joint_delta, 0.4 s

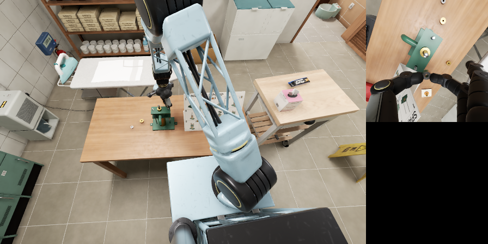R joints -30 41 -11 115 21 21 -20, 634 223 1062, 9 4 -100, 92 38 9, 13, tips 0 -20 158, 30 100 174, 0 16 160, -30 102 173. Torso joints 745. Base. Camera 5 194 1879, 49 -7 -87, -15 -99 0

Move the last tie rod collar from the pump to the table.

R566595579395454474383487t500507496i500495502m500489494r500497501 B500500500
